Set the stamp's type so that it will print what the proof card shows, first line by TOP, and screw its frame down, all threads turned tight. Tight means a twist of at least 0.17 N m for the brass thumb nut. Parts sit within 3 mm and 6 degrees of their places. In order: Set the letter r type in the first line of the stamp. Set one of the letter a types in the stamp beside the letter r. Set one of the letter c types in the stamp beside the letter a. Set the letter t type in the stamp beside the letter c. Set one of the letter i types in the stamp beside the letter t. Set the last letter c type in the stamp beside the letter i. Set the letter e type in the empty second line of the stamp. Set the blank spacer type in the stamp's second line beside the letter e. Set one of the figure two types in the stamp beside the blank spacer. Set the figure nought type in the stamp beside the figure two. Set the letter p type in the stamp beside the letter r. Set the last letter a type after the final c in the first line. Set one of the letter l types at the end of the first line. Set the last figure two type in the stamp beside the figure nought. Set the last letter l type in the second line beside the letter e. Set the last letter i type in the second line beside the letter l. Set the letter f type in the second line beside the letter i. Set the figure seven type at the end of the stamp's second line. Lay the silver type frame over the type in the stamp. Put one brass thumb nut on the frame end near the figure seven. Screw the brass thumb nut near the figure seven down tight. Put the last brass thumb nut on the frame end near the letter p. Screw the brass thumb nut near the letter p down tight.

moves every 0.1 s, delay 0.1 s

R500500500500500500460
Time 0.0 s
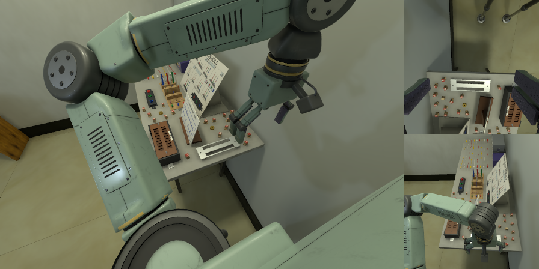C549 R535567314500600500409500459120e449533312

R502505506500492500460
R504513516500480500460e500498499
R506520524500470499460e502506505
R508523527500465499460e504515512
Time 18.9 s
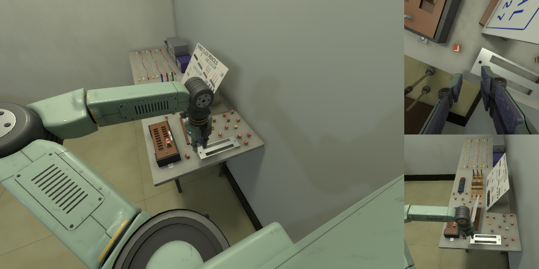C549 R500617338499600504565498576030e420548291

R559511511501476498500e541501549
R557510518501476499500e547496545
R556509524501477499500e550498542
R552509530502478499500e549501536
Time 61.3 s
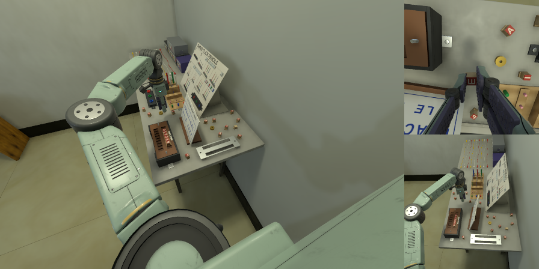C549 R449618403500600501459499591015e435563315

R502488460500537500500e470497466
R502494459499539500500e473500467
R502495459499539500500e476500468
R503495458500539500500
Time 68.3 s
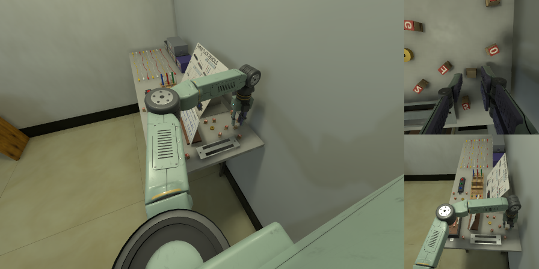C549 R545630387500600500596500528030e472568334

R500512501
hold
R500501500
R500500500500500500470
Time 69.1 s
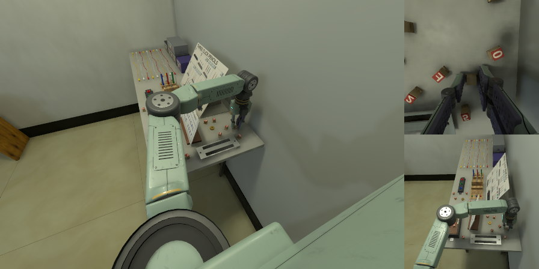C549 R545635388500600500596500527020e472570335

hold
hold
hold
hold
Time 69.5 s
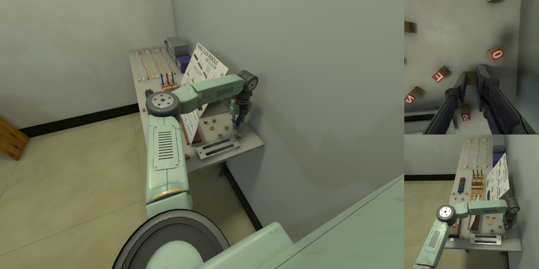C549 R545635388500600500596500527015e472570335

hold
R500489499
R500478499
R496469495
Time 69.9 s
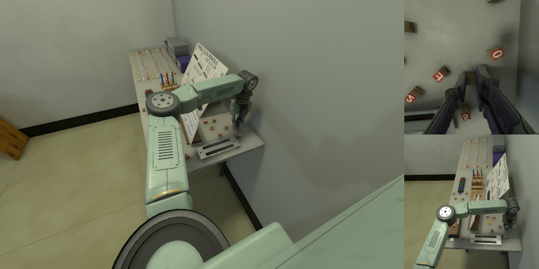C549 R545634387501600500596500527015e472569334

R490469488500499500500
R478477472
R467486457500499500500
R461491449500498500500
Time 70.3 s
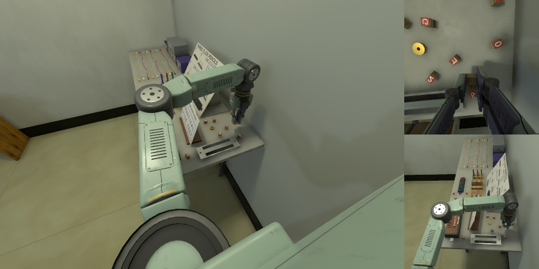C549 R541622382501600501596499528015e465563331

R460493449
R458493450499498500500
R455492453e451498464
R449492460499498500500
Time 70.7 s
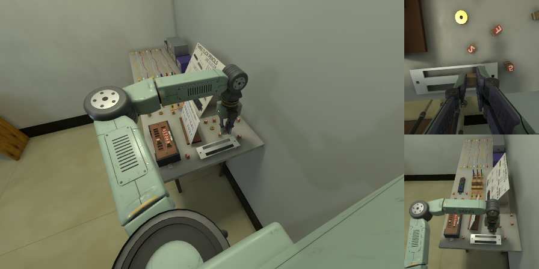C549 R524618360501600502595498530015e442558319

R444492468499498501500
R441492480499498501500
R436492490500498500500
R435492501500498500500
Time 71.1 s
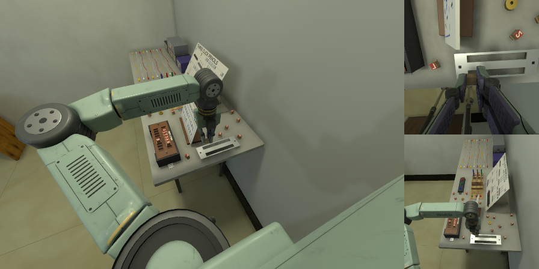C549 R501615347501600502594499533015e423558300

R437492509
R438492516500499501500e484508471
R438493519501498500500
R440497519
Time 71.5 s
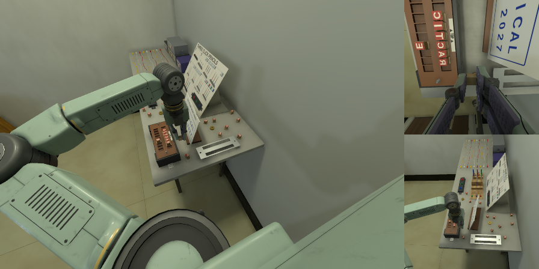C549 R474611350501600503594498535015e412560283

R444500517501498501500
R461509512
R478516507
R491513504
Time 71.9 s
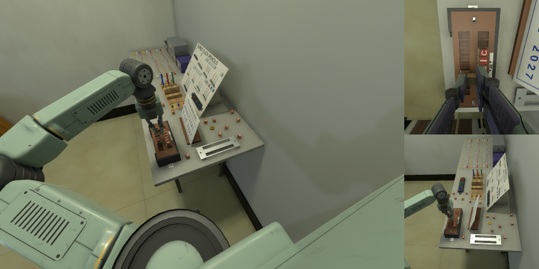C549 R452612356501600503593497537015e408563275

R497505502500500500500
hold
hold
R501506499502500500500
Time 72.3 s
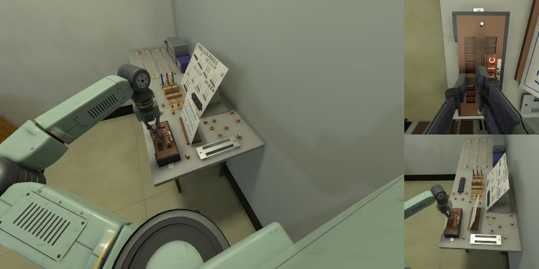C549 R449615357501600503593498537015e408565275

R500511499503499499500
R499513499503499499500
R500512499
R500509499
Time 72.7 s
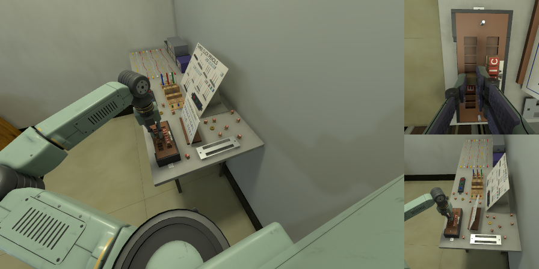C549 R449619357502600507592496538015e407567273

R500505499
R499502498
R499501497
R499501497
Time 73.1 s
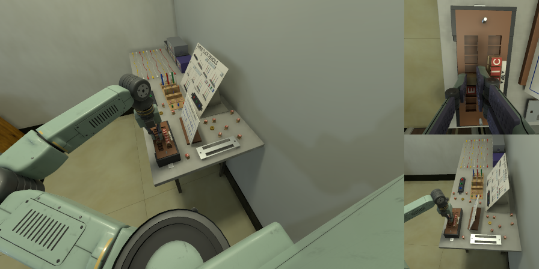C549 R449621356502600507592496538015e406569272

R500501498
R501502499498500501500
R501503500496500501500
R501504501494501501500
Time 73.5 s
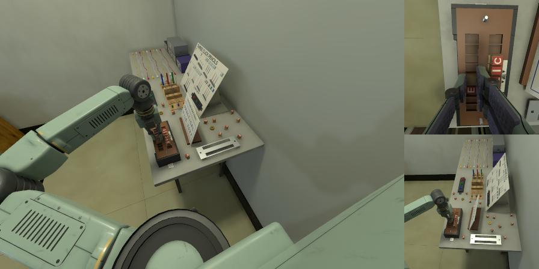C549 R449621356501600506592497538015e406569272

R501503502494501501500
hold
hold
R500500500
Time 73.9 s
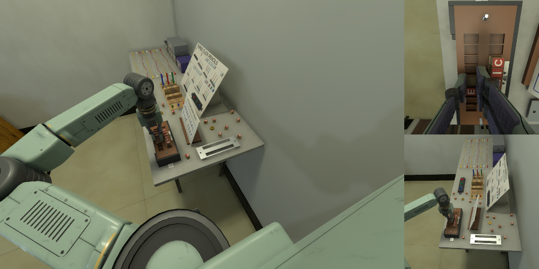C549 R450622356500600500593500537015e408568276

hold
R500500500500500500510
R500500500500500500509
hold
hold
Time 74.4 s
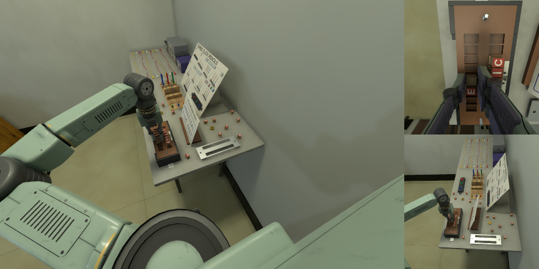C549 R450622356500600500593500537023e408568276

R500498500
R500490500
R503480498500499500506
R514472492500496500500
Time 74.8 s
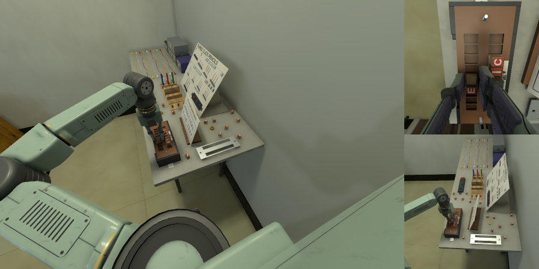C549 R450621356500600500593500537024e408567276

R526469485500493500500
R537479479499491500500
R544491476499489500500
R541503479500489500500
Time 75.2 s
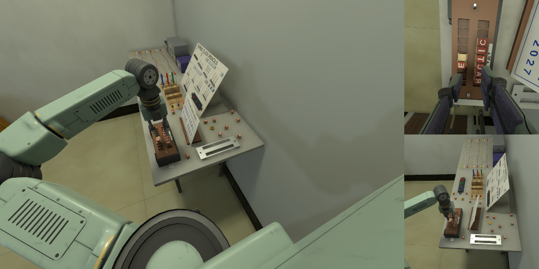C549 R459610351500600500589500545030e409560276

R535509483500491500500e504499509
R540514486500489499500e507502517
R547516490499487499500
R546514496499487499500
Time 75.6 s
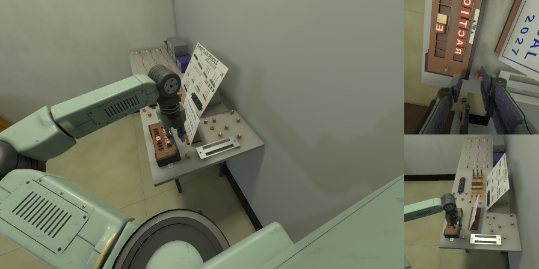C549 R476612343500600500581500559030e412558281

R540509502500488500500
R539507510500488500500
R541506517500487499500
R541507524500487499500
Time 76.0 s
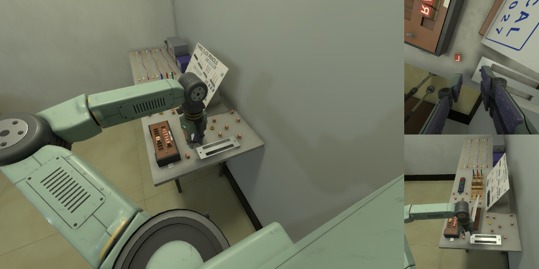C549 R495617344499600500569501573030e420555294

R536506529501487500500
R530506531501489500500e527504531
R526507532501491499500
R526513536500490499500
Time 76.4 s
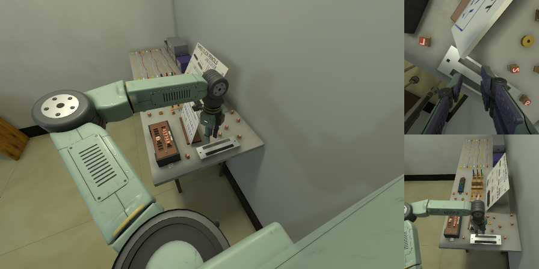C549 R510620355499600500554501584030e432554310

R527517539500489500500
R524518534501491500500
R516515524501494500500
R507508512
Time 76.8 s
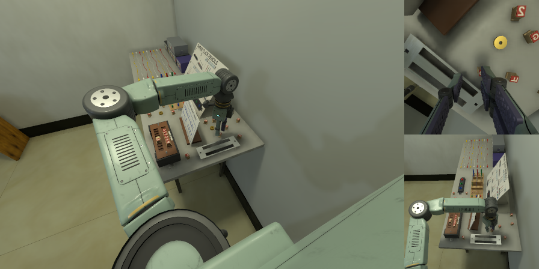C549 R521626370500600499541501591030e446558321

R502503504
hold
R500500500
R500501500
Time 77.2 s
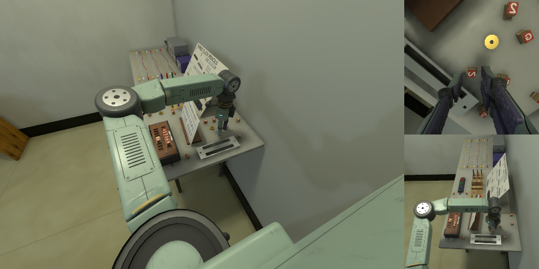C549 R523628373500600500539501592030e448560324

R500506500
R500513500501499499500
R500515500
R500513501
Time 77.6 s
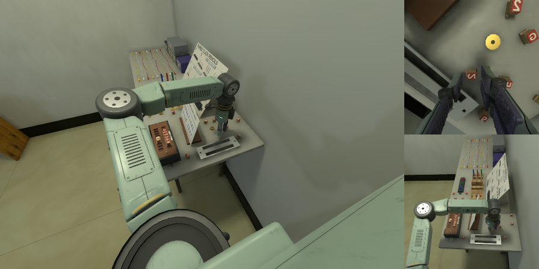C549 R523632373501600500538499592030e448561324

R500508500
hold
hold
R500500500500500500470
hold
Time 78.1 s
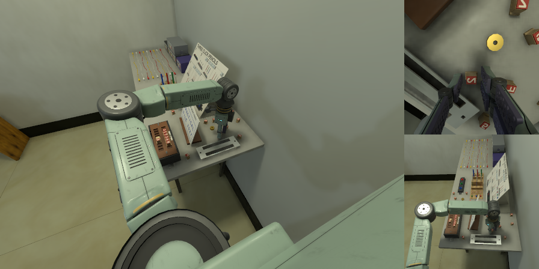C549 R523635373501600501538499592030e448563324

hold
hold
hold
hold
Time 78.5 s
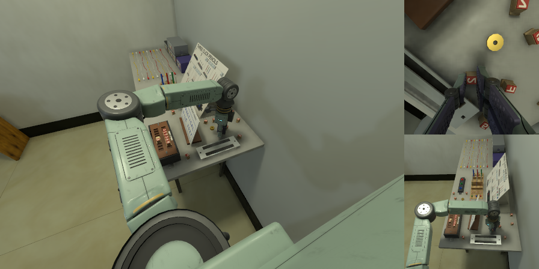C549 R523635373501600500538499592016e448563324

hold
hold
hold
hold
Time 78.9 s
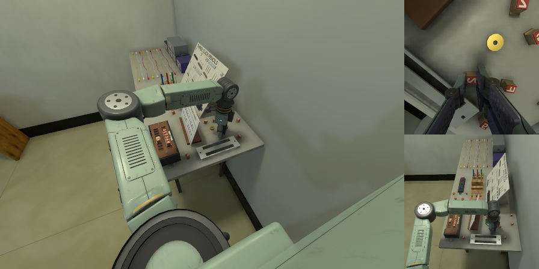C549 R523635373501600500538499592015e448563324

R500489500
R498478501
R492469501500501500500
R485465501500504500500
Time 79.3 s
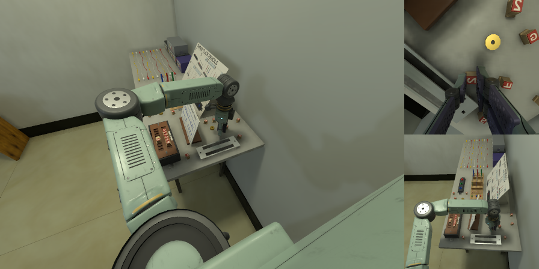C549 R523631373501600501538499592015e448560323

R478457502500510500500
R473451502500518501500
R474455501500528501500
R477463501500535501500e489496490
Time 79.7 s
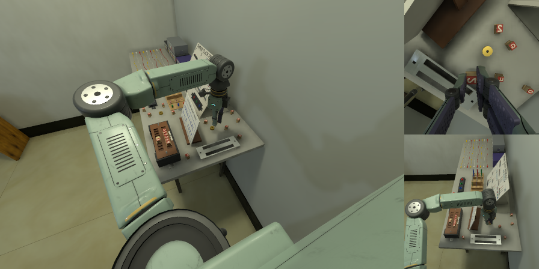C549 R515613374501600501551499586015e443553318

R481473501500536501500
R484479501500535501500
R486482500500536501500
R486483500500538501500
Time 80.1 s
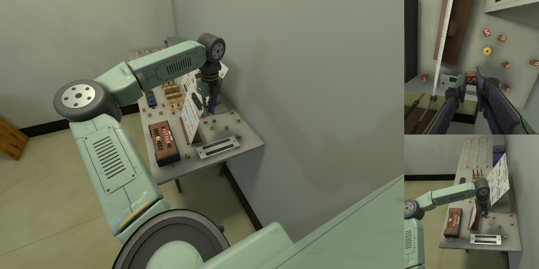C549 R506599374500600501587499549015e439551314

R485486499500539501500
R485488499500539500500
R484490498500540500500
R484493498500539501500e492499492
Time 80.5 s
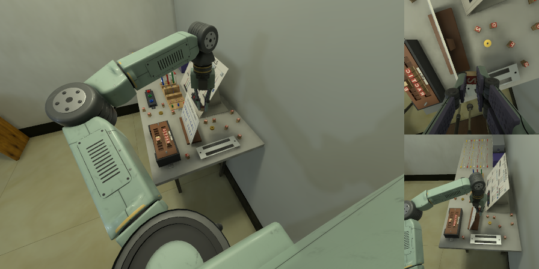C549 R500593374501600501600499494015e436552312

R485496498501537501500e492494490
R487498497501535501500e491499491
R485500496500536501500e491506494
R484501496500538501500e491500491
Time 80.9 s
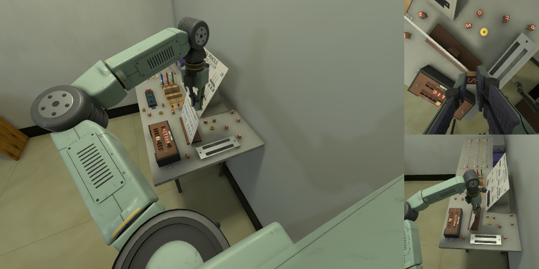C549 R493591373500600502582501443015e432552308

R483502496500539501500e490495487
R483502495500540501500e489501488
R483503495500539501500e489503489
R482505495500539501500e489498486
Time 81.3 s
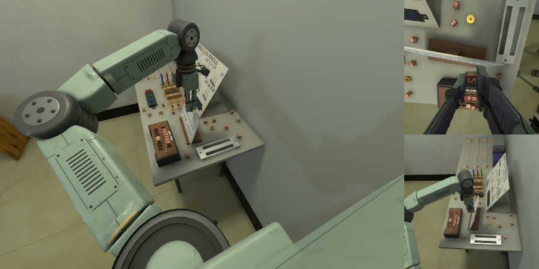C548 R486591371500600502538502408015e428552304

R481505494500537501500e488502486
R481506494501536501500e488509488
R477511494501536501500e486509485
R471517492500538501500e484504479
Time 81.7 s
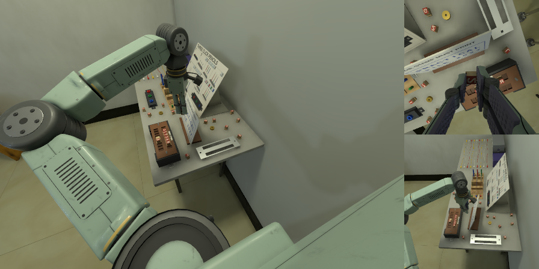C549 R478594368500600503484503401015e423554299

R465521490500539501500e482509476
R462525490500539501500
R458530489500539502500
R457532489500537502500
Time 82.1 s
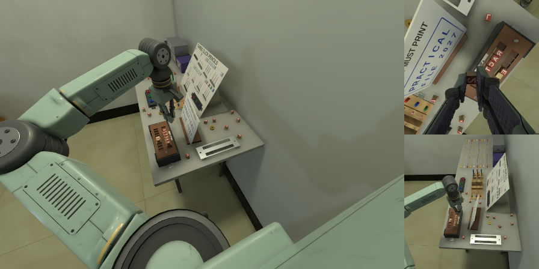C549 R464602365501600503434503425015e415559289

R465526491500528501500
R474519494500520501500
R487510497500510501500
hold
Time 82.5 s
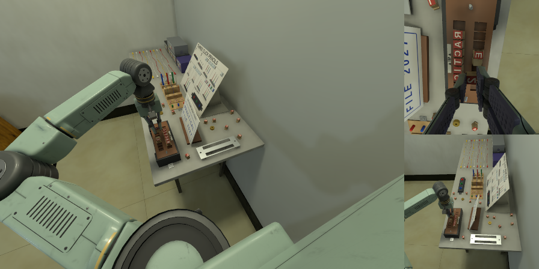C549 R449614361501600503409502459015e409568279

hold
hold
hold
R500506500503500500500
